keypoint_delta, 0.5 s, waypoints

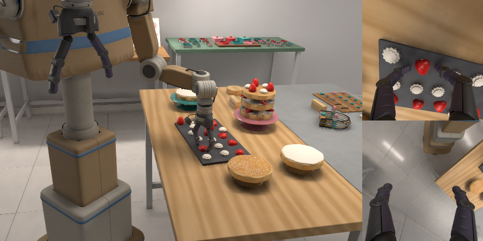R -204 222 722, 0 100 0, 60 0 80, 126, tips 0 -74 146, 0 74 147. L 105 640 1229, 1 100 0, -56 0 83, 50, tips 0 34 146, 0 -33 146. Base. Camera 1522, 1 40 92, 100 -3 0

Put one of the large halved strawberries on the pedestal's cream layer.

R500500500i500500500 L500505500498499504503499496t500500500i500500500 B500500500
